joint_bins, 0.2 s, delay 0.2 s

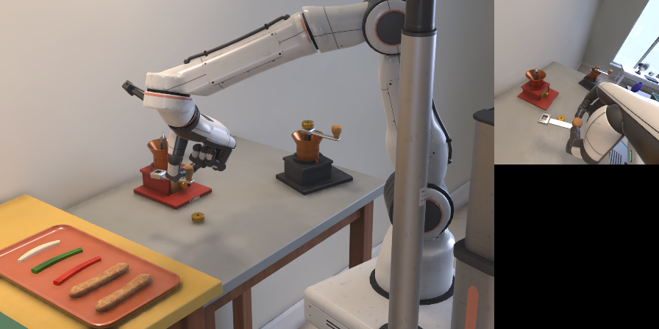R joints -52 4 108 -69 100 114, 469 257 153, 28 7 -96, 23 -97 -1, 7, tips 24 45 154, 26 84 157, 9 64 89, -14 60 80, -31 59 72. Torso joints 401. Camera -890 1081 866, 74 -53 -40, -59 -80 -3

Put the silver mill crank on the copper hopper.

141 145 101 118 152 121 0 128 128 128 128 128 128 128 128 128 128 128 128 128 128 128 128
